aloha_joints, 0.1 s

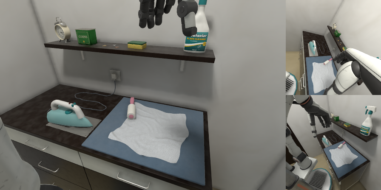R joints 96 -2 62 -28 160 -145, 157 -338 557, 0 0 -100, 100 0 0, 136, tips 21 -15 175, 30 148 177, 6 149 178, -18 150 173, -40 147 146. Torso joints 495. Camera -129 -153 578, 77 -37 -51, -43 -90 0
[1.671, -0.038, 1.081, -0.490, 2.787, -2.532, 1.00, 0.021, -0.015, 0.175, 0.030, 0.148, 0.177, 0.006, 0.149, 0.178, -0.018, 0.150, 0.173, -0.040, 0.147, 0.146, 0.495]

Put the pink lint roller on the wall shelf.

[1.672, -0.039, 1.084, -0.489, 2.787, -2.532, 1.00, 0.021, -0.015, 0.175, 0.030, 0.148, 0.177, 0.006, 0.149, 0.178, -0.018, 0.150, 0.173, -0.040, 0.147, 0.146, 0.495]
